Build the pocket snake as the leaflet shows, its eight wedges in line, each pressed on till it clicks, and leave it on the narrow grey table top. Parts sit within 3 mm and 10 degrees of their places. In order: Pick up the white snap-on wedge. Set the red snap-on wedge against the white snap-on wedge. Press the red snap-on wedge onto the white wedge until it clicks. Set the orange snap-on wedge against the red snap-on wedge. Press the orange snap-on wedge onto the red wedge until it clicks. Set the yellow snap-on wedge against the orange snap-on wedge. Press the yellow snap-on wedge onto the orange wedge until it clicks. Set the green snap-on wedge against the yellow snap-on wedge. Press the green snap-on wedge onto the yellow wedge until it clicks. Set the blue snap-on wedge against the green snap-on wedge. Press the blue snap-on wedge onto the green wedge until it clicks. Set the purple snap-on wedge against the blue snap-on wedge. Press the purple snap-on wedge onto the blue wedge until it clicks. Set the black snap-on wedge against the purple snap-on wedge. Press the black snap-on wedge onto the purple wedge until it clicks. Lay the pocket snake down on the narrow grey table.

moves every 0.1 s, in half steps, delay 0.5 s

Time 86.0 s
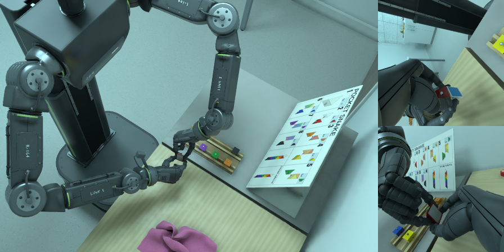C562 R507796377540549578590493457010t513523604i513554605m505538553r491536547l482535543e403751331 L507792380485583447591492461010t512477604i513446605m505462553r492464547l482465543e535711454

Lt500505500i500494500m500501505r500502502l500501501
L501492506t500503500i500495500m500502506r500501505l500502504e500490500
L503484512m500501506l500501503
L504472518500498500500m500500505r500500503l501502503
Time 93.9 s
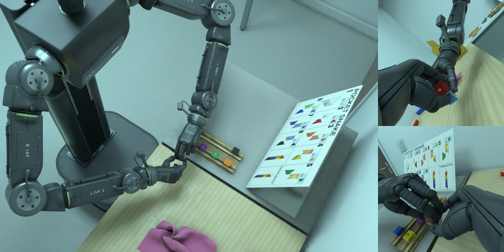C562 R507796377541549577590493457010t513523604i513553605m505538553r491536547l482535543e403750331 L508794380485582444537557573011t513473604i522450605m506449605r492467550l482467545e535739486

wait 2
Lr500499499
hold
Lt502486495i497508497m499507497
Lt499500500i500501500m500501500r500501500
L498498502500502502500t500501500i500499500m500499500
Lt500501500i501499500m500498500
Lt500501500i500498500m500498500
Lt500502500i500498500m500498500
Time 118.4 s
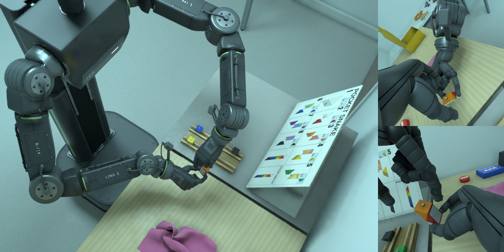C562 R525796366572554543553497415010t512523604i513554605m505538553r491536547l482535543e409768346 L525780375503600501562498578034t513492605i513428605m505463563r492466556l482467550e538722465

L481516580494414528500t501492499i501509499m500500499r500500499l500500499
L482530578493412526500t500498500i500502500r499500500l500501500
L486544567495412524500t500492499i500508499r500500499l500500499
L489552554495412524500t499502500i499497500r500500501l500500501
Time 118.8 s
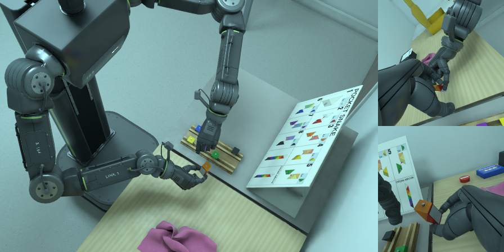C562 R526796366572554543553497415010t513523604i513554605m505538553r491536547l482535543e409768346 L523780388492600497522505597025t513486605i513435605m505463563r492466556l482467550e541718485

L493556534494416522500m500500501l500500501
L496558519496422521500l500500501
L497558507496436517500e476562493
L498556502497452513500l500500499
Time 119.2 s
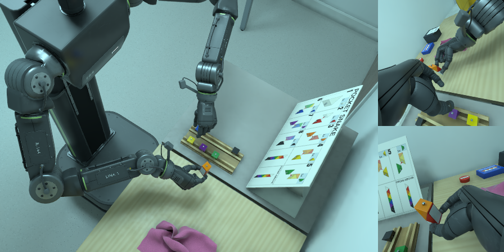C562 R526796366572555543553497415010t513523604i513554605m505538553r491536547l482535543e409768346 L520784401480597486470508595018t513482604i513440605m505463562r492467555l482467550e537727503

L498544500499470506500r500500499
L496532501500484502500
L498516500
Rt500514496 L498508500500498500500
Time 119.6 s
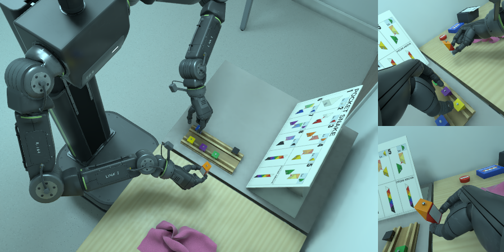C562 R526796366572555543553497415010t513523604i513554605m505538553r491536547l482535543e409768346 L519793407477593472428503569020t512483604i512438605m505463563r492467556l482467551e531740507

hold
hold
hold
L498504498
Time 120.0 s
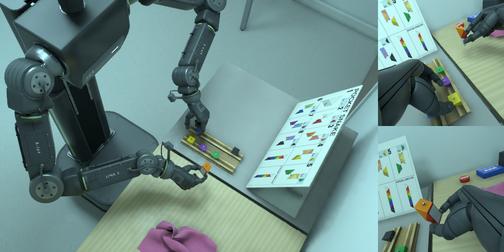C562 R526796366572555543553497415010t514523604i513554605m505538553r491536547l482535543e409768346 L518801407479592468416500555021t512484604i512438605m505463563r492467555l482467550e529745505

L497512495t501495500i501504500m500500499
L494522491t500499500i500501500
R498498500 L494530489t501495500i501504500
L491534488500502500500t500502500i500499500
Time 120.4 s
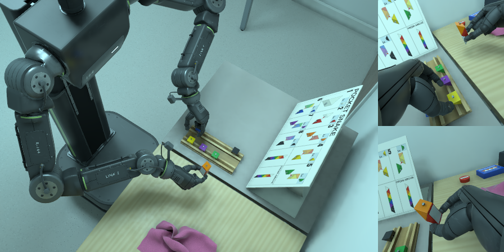C562 R526796366572555543553497415010t513523604i513554605m505538553r491536547l482535543e409768346 L519801407479592467416500555021t512484604i512438605m505463563r492467555l482467550e529745505

L491534488m500500501
L492528490
L492522492t500498500i499502500
L495514497498500500500t500495500i499504500
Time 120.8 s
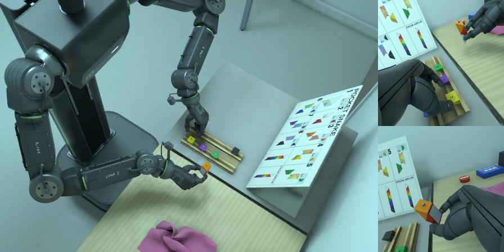C562 R526796366572555543553497415010t513523604i513554605m505538553r491536547l482535543e409768346 L518804406479592468416500555017t513481604i513440605m505463562r492467555l482467550e528747504

L498506498
Lt500496500i500504500
Lt500496500i500504500
Li500505500
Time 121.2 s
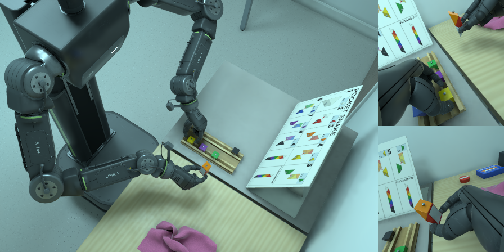C562 R526796366572555543553497415010t513523604i513554605m505538553r491536547l482535543e409768346 L517809403478592468417500556019t513483604i513439605m505463563r492467555l482467550e527751501

Lt500501500i500501500
Lt500495499i501506499m500500499
Lt501489497i502511497m500500497r500500498l500500498
Lt501485495i502514495l501500498
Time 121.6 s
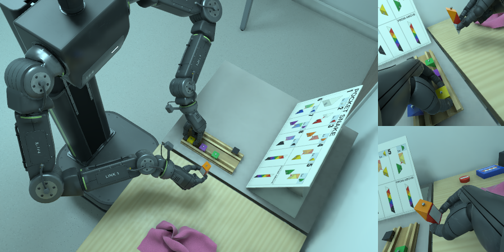C562 R526796366572555543553497415010t513523604i513554605m505538553r491536547l482535543e409768346 L517811403478592467417500556012t513478604i512443605m505463563r492467555l482467550e526751501

Lt501486496m500500497r500500497
Lt501485496i502515496m500500497l501499498
L498496500r500500498
R491498506502494498500 L498482500m500500497r500500498l500500498
R482500510502488498500 L498462500r500500498l500500498e513482501
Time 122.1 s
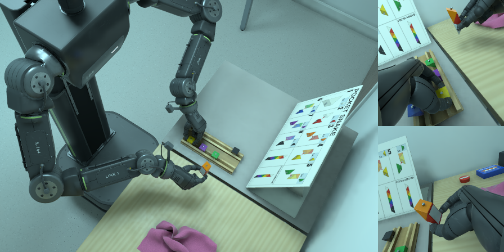C562 R526796366572555543553497415010t513523604i513554605m505538553r491536547l482535543e409768346 L517811403478592467417500556009t513476604i513445605m505463561r492467554l482467549e526751501

R467500519501476496500 L498430500e519468504
R457500526503468493500 L498406500498504498500m500500498r500500498l500500498e526454507
R449500529502460491500 L498388500497512495500
R446500532502458491500 L498384500494522489500
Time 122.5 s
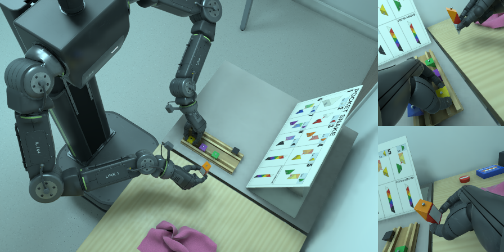C562 R525796366572554544554497416010t513523604i513554605m505538553r491536547l482535543e409768346 L517810403478592467417500556009t513476604i512445606m505463557r492467551l483466546e527751501

R446500532502456491500 L498386500492536481500m500499498r500499499l500499499
R448500532503458493500 L498394500489548476500
R457500526503466493500 L496420501485564468500
R465500520503474495500 L497450503482576463500e506438538
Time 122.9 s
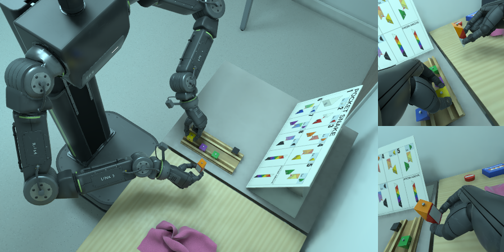C562 R520796369567552554565496424010t512523604i513554605m505538553r491536547l482535543e404764342 L517798403478592467417501556009t513476604i512445606m505463555r492467549l482467544e530744503

R480500511 L498476502478586458500r499499499l500499499
L498492502478590456500
L496498501478592456500
L496500501476592456500
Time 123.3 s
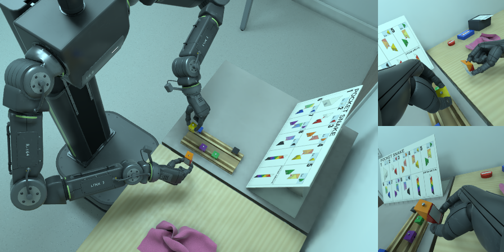C562 R510796376552548570582493444010t512523604i513554605m505538553r491536547l482535543e399758336 L517778403482592466437515576009t513476604i512445606m506462553r492466548l482466543e533734507

L500498500476592456500e534346413
L507498503476590454500
L506500507480590453500e513386401
L502502508482592453500e506434423
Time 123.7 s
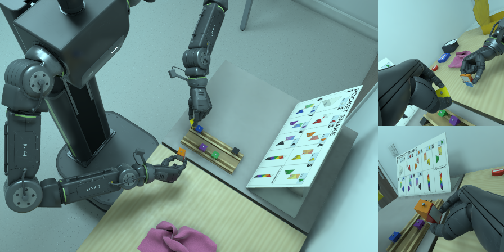C562 R507796377548547574586492449010t512523604i513554605m505538553r491536547l482535543e398756335 L516775403488592463490536593009t513476604i512445606m506462553r491465547l482465542e535723511

L500502508482594453500e505478438
L499504506482594453500e505502450
L498504498482594453500e506520454
L493504487482592453500e507532447
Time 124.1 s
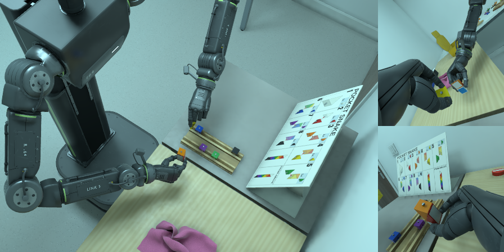C562 R507796377548547574586492449010t512523604i513554605m505538553r491536547l482535543e399756335 L516774402490589455542544579009t513476604i512445606m506462553r491465547l482465542e539700497

L484504463482588453500e504526423
L472502438482582457500e497514394
L462502418484570463500
L459500413487558470500
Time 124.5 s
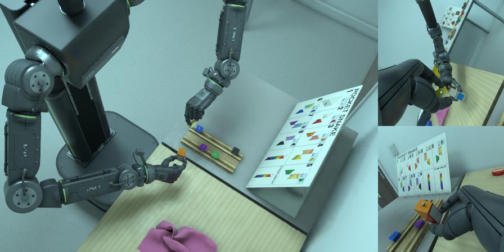C562 R507796377548547574586492449010t512523604i513554605m505538553r491536547l482535543e399756335 L516774403488585449590531531009t513476604i512445606m506462553r491465547l482465542e540698488

L462502418489544476500
L467506432492532483500
L478516458496518491500
L490524484497508495500
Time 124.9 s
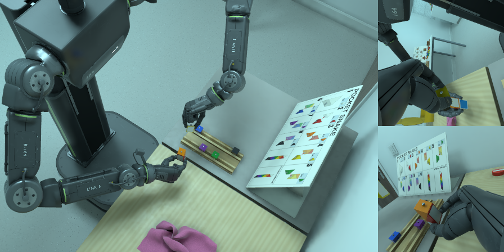C562 R507796377548547574586492449010t512523604i513554605m505538553r491536547l482535543e398756335 L513775396484583447598509484009t513476604i512445606m506462553r491465547l482465542e540701473

L500528502
L504526509
L504518509
R498498502 L501510506
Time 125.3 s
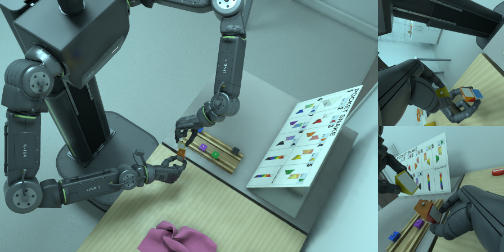C562 R507796377548547574586492449010t512523604i513554605m505538553r491536547l482535543e398756335 L507776381481582446591494459009t513476604i512445606m506462553r491465547l482465542e536702457

hold
hold
hold
hold
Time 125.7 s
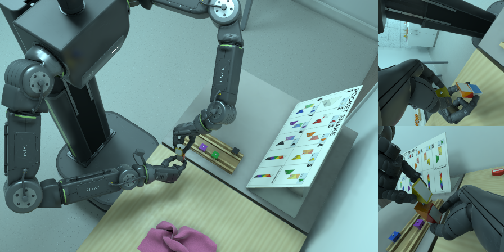C562 R507796377548547574586492449010t512523604i513554605m505538553r491536547l482535543e398756335 L507780381481582446590492457009t513476604i512445606m506462553r491465547l482465542e536705456

hold
R501500504
hold
R501498504
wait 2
L503500505502500502500
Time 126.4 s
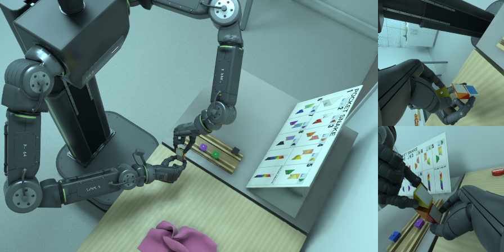C562 R507796377548547574586492449010t512523604i513554605m505538553r491536547l482535543e398756335 L507781381481582446590492457009t513476604i512445606m506462553r491465547l482465542e536706456

L506502507502502502500
L506504507502502502500
L503506505
L501506506
L501506506
